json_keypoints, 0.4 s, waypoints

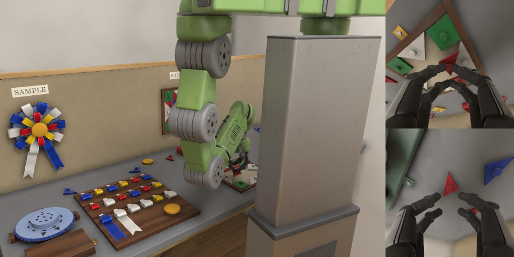R 609 -561 910, 25 -18 -95, 58 81 0, 32, tips 18 -24 146, 18 24 146, -18 24 147, -18 -24 146. L 333 -76 923, 29 -11 -95, 36 93 0, 8, tips 18 10 146, 18 -14 146, -18 -4 146, -18 7 146. Base. Camera -634 553 1452, 86 -40 -31, -41 -91 0
{"right": {"points": [578.9, -539.3, 1024.4, 593.5, -581.9, 910.2, 623.8, -539.4, 910.1], "thumb": [18.4, -24.4, 146.4], "index": [18.4, 23.8, 146.3], "middle": [-18.4, 24.1, 146.6], "ring": [-18.4, -23.6, 146.3]}, "left": {"points": [298.7, -62.6, 1036.7, 338.3, -63.2, 922.6, 328.3, -89.3, 922.7], "thumb": [18.2, 10.0, 145.6], "index": [18.4, -13.9, 145.9], "middle": [-18.4, -3.8, 146.1], "ring": [-18.4, 6.9, 145.9]}, "base": [0.0, 0.0, 0.000]}

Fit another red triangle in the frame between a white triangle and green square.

{"right": {"points": [581.1, -537.4, 1003.5, 599.0, -575.3, 889.2, 622.7, -542.1, 889.2], "thumb": [18.4, -17.9, 146.4], "index": [18.4, 17.8, 146.3], "middle": [-18.4, 16.4, 146.6], "ring": [-18.4, -17.6, 146.3]}, "left": {"points": [295.1, -57.6, 1025.1, 333.1, -62.1, 910.9, 325.8, -80.7, 910.9], "thumb": [18.2, 0.3, 141.1], "index": [18.4, 0.5, 140.1], "middle": [-18.4, 12.8, 137.5], "ring": [-18.4, -8.7, 138.4]}, "base": [-0.1, -0.1, 0.000]}
